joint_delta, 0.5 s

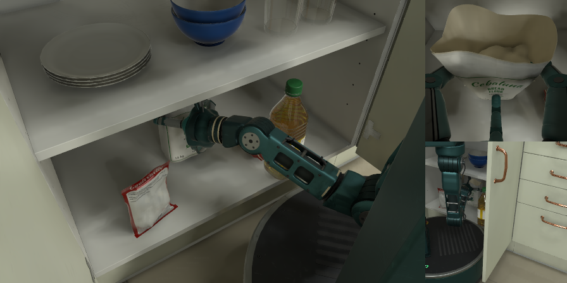R joints -70 1 105 20 -28 114, 289 475 122, 58 58 -58, 41 -82 -41, 108, tips 0 -75 153, 63 36 154, -34 20 155. Torso joints 62. Camera -367 229 739, 69 19 -69, 25 -97 -2

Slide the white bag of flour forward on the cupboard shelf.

R495490510499518492485t500518503i476482503m507493499
